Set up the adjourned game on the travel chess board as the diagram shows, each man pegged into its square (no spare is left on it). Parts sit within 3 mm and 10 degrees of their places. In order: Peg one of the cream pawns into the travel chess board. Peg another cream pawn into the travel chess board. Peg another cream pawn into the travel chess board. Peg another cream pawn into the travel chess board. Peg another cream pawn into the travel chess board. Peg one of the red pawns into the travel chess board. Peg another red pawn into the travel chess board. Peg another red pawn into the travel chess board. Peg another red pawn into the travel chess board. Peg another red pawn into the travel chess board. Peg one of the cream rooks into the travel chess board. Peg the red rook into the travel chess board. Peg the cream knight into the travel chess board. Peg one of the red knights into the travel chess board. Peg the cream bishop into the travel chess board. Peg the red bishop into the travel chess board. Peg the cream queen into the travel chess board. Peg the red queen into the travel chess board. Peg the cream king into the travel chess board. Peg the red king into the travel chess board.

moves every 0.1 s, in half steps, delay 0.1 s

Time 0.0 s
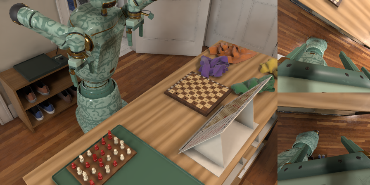C540 R434664475500600499454499411110e369594504 L496647537500600500455500411110e522603604

hold
L513502509500498500500
L538504523500492500500
R499498502 L563508539500488500500
L580512553500484500500
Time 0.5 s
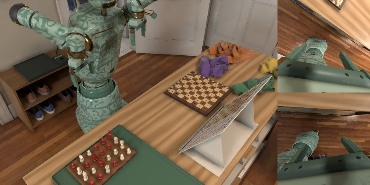C540 R434664475500600499454499411110e369594504 L502647540500600500459500409110e525603606

L585514563500482500500
L583514570500482500500
L579516573501482498500
L575516578501482498500
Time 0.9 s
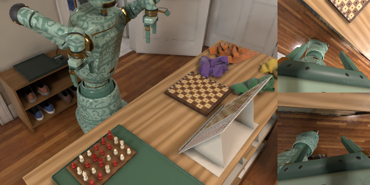C540 R434664475500600499454499411110e369594504 L520651554500600499471499404110e534606622

L570514582500482500500
L564514588500480500500
L558516594503480499500
L551516596503480499500
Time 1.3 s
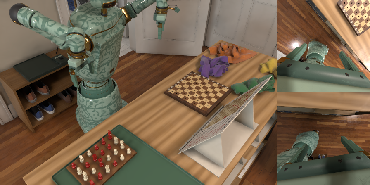C540 R434664475500600499454499411110e369594504 L534654573500600499485499401110e539610642

L545516599501480498500
L538516602501480498500
L532516605500478500500
L523516606502478501500
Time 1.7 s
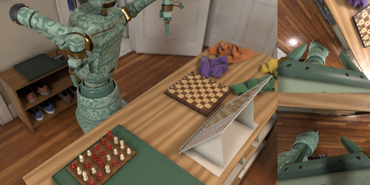C540 R434664475500600499454499411110e369594504 L543658594500600499500499400110e537616663

L515518608503478499500
L508518608503478499500
L499518610501478498500
L490518609501476498500
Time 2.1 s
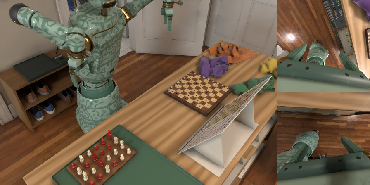C540 R434664475500600499454499411110e369594504 L546663618500600499516499401110e530624684

L482520608503476499500
L474520605502476501500e448578568
L464520601502476501500
L455522600502474501500
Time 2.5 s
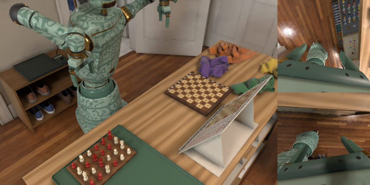C540 R434664475500600499454499411110e369594504 L541667641501600499534499406110e518639701

L445522593502474501500
L438522586502472501500
L439520575504474501500
L443516558504478501500e398504531
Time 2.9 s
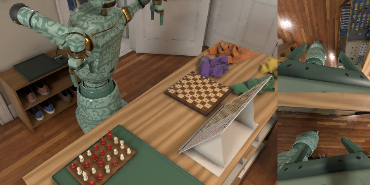C540 R434664475500600499454499411110e369594504 L529672660501600499551499414110e499654712

L462510535502486501500e429498517
L483504515
hold
hold
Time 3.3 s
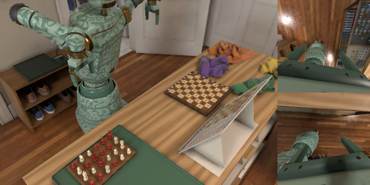C540 R434664475500600499454499411110e369594504 L522674666501600500558499419110e483655716

hold
B501500500
B504500500
B508501500
